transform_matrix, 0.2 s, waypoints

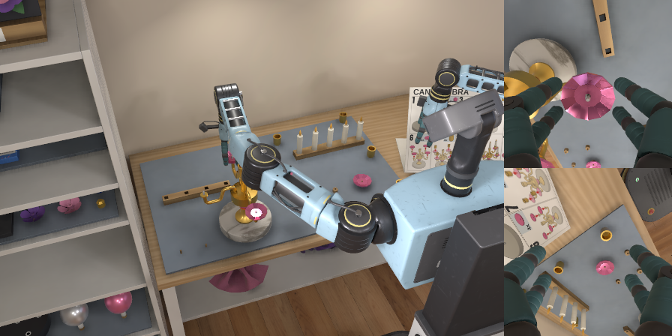R 463 -219 238, 5 8 -100, -81 59 0, 88, tips 19 -52 131, 19 52 132, -19 51 131, -19 -52 132. L 603 385 202, -2 0 -100, 97 -25 -2, 54, tips 19 35 131, 19 -35 131, -19 -37 131, -19 37 131. Base. Camera -604 673 1285, 70 -21 -68, -30 -95 -3
right matrix: -0.586 -0.809 0.054 0.463 -0.805 0.588 0.080 -0.219 -0.096 0.004 -0.995 0.238; gripper: 0.088; thumb: 0.019 -0.052 0.131; index: 0.019 0.052 0.132; middle: -0.019 0.051 0.131; ring: -0.019 -0.052 0.132
left matrix: 0.253 0.967 -0.024 0.603 0.967 -0.253 -0.003 0.385 -0.009 -0.023 -1.000 0.202; gripper: 0.054; thumb: 0.019 0.035 0.131; index: 0.019 -0.035 0.131; middle: -0.019 -0.037 0.131; ring: -0.019 0.037 0.131
base: 0.000 0.000 0.000

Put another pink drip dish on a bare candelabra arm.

right matrix: -0.586 -0.809 0.053 0.463 -0.804 0.588 0.082 -0.219 -0.098 0.005 -0.995 0.238; gripper: 0.089; index: 0.019 0.053 0.131; middle: -0.019 0.052 0.131
left matrix: 0.266 0.964 -0.026 0.598 0.964 -0.266 -0.003 0.363 -0.009 -0.024 -1.000 0.223; gripper: 0.072; thumb: 0.019 0.044 0.131; index: 0.019 -0.045 0.131; middle: -0.019 -0.044 0.131; ring: -0.019 0.044 0.131
